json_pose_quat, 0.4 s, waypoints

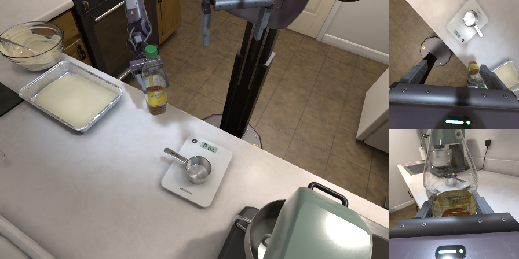R 419 -197 131, 58 81 -10, 81 -59 0, 71. L 440 46 433, 0 0 -100, 69 -72 0, 110. Camera 898 198 750, -52 -25 -82, -50 87 5
{"right": {"position": [0.419, -0.197, 0.131], "rotation": [0.304, -0.660, -0.337, -0.598], "gripper": 0.071}, "left": {"position": [0.440, 0.046, 0.433], "rotation": [0.001, -0.927, -0.374, -0.001], "gripper": 0.110}}

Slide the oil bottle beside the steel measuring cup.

{"right": {"position": [0.418, -0.197, 0.164], "rotation": [0.304, -0.660, -0.338, -0.598], "gripper": 0.068}}
